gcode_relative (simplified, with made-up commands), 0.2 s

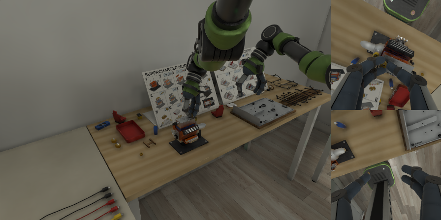R 444 -267 1011, 0 0 -100, -24 -97 0, 65, tips 0 -42 145, 12 40 146, -12 40 146. L 537 -24 939, -1 0 -100, -33 94 0, 1, tips 0 10 144, 12 -10 147, -12 -7 145. Base. Camera -102 480 1421, 75 -44 -50, -52 -85 -3

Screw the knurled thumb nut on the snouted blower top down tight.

T1 G91 G1 X0.0 Y0.0 Z0.0 A0.0 B0.0 C0.0 S65.4
T2 G91 G1 X0.0 Y-0.4 Z0.2 A0.0 B0.0 C0.0 S17.3
T2 M100 (thumb) 0.0 7.8 1.9
T2 M100 (index) 0.0 -7.4 1.4
T2 M100 (middle) 0.0 -6.7 1.2
